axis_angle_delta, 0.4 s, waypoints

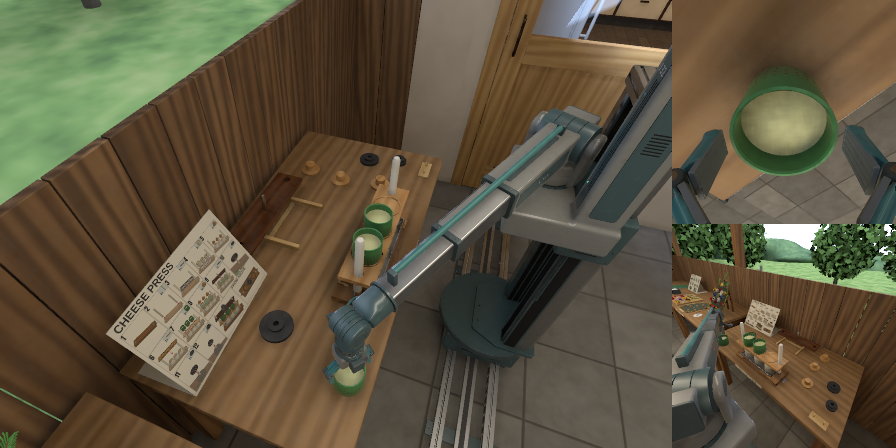R 452 700 73, 0 0 -100, -65 -76 0, 96. Base. Camera 339 1064 1030, 25 -64 -73, -94 -35 -1

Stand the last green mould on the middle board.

position: 0.0 0.0 -2.2; rotation: 0.05 -0.03 1.00 0.5
base: 0.0 -0.1 0.0
